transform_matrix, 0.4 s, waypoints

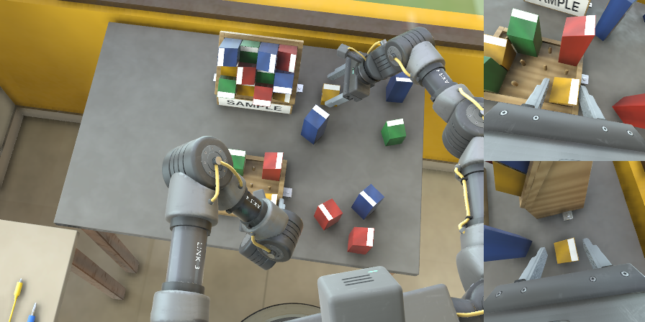R 709 -232 49, 19 51 -84, 93 -36 0, 70. L 452 6 37, 66 -26 -71, -37 -93 0, 56. Base. Camera 60 156 1366, 36 -8 -93, -23 -97 0
right matrix: 0.302 0.934 0.193 0.709 0.785 -0.358 0.506 -0.232 0.541 -0.002 -0.841 0.049; gripper: 0.070
left matrix: 0.657 -0.366 0.659 0.452 -0.262 -0.931 -0.256 0.006 0.707 -0.005 -0.707 0.037; gripper: 0.056
base: 0.000 0.000 0.000

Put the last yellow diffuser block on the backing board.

right matrix: 0.300 0.934 0.196 0.708 0.785 -0.358 0.505 -0.231 0.541 0.003 -0.841 0.025; gripper: 0.027
left matrix: 0.657 -0.366 0.659 0.452 -0.263 -0.930 -0.255 0.005 0.707 -0.006 -0.708 0.046
